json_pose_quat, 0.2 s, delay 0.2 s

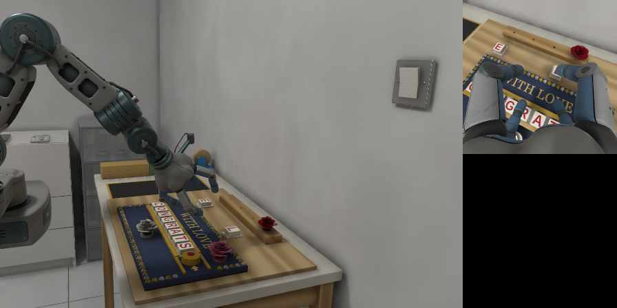R 552 -100 133, 61 31 -73, -15 -86 -49, 88, tips 0 -53 157, 53 0 158, 0 53 157, -53 0 157. Camera 271 -1071 484, 35 91 -22, 93 -36 3
{"arm": {"position": [0.552, -0.100, 0.133], "rotation": [0.219, -0.916, 0.152, -0.299], "gripper": 0.088, "thumb": [0.000, -0.053, 0.157], "index": [0.053, 0.000, 0.158], "middle": [0.000, 0.053, 0.157], "ring": [-0.053, 0.000, 0.157]}}

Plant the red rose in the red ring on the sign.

{"arm": {"position": [0.666, -0.128, 0.135], "rotation": [0.201, -0.907, 0.197, -0.313], "thumb": [0.000, -0.054, 0.157], "index": [0.054, 0.000, 0.158], "middle": [0.000, 0.054, 0.157], "ring": [-0.054, 0.000, 0.157]}}
